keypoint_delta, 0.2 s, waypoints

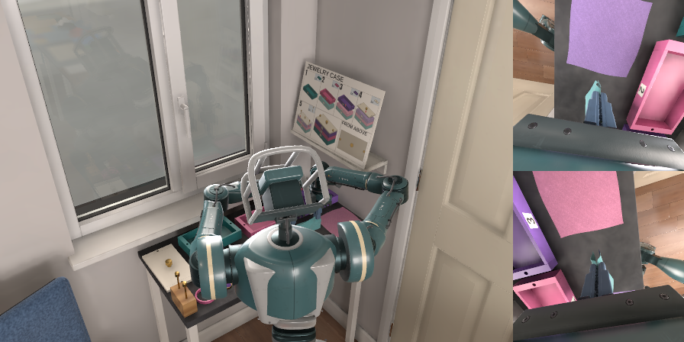R 218 1143 1520, -1 100 -1, 52 0 -85, 2. L 109 1143 1454, -1 100 0, -52 -1 85, 2. Base. Camera 1240, -1 52 85, 100 2 0

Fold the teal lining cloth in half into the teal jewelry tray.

R497491498502500497497500505 L496491498503499496498499504 B500500500
